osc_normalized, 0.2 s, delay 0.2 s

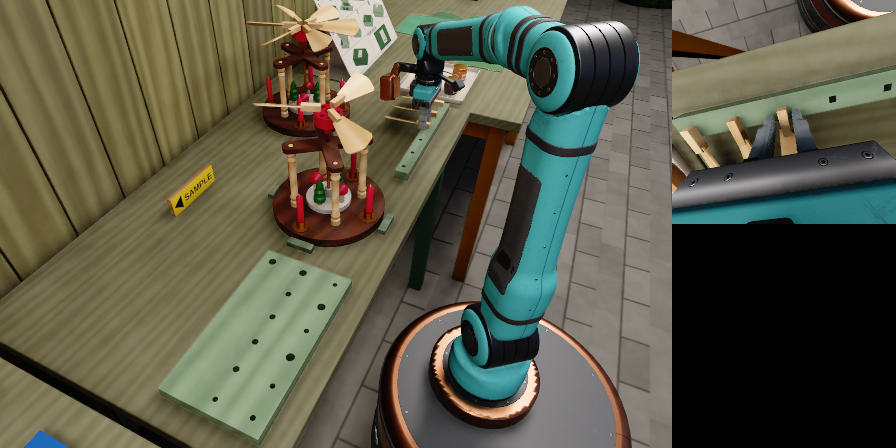R 515 -333 38, -4 -1 -100, -28 96 0, 24. Camera -76 694 742, 49 -54 -68, -75 -67 0

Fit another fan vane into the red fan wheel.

[-0.003, -0.002, 0.034, 0.000, 0.000, 0.000, 1.00]
